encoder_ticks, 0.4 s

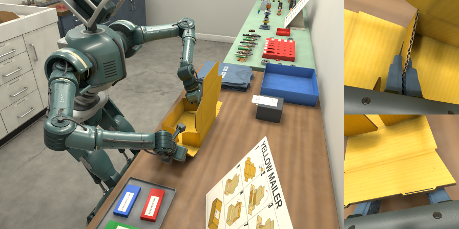R joints 77 60 -92 91 120 -60 -67, 472 -219 35, -1 62 -78, 100 -6 -6, 54. L joints 99 34 -118 112 60 -65 92, 490 130 33, 44 3 -90, 6 -100 -1, 2. Torso joints 314. Base. Camera 737 -983 746, -29 79 -54, 94 34 0
2919,2731,1005,3088,3418,1362,1282,54,3175,2431,709,3319,2734,1313,3092,2,314,0,0,2048

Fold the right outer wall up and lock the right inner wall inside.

2963,2718,984,3100,3484,1369,1707,60,3172,2438,707,3317,2741,1333,3065,0,313,0,0,2048
